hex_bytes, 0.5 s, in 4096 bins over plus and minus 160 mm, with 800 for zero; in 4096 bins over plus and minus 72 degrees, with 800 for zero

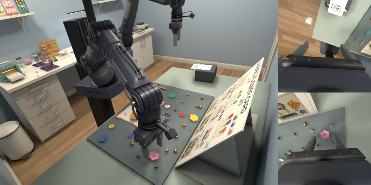R -10 470 364, 0 100 1, -72 0 -69, 60. L 211 294 1044, 0 100 0, -36 0 -93, 110. Base. Camera 522, -7 53 84, 99 13 0

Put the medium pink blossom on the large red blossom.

80E80E8837F8808801935800800800800800800000800800800
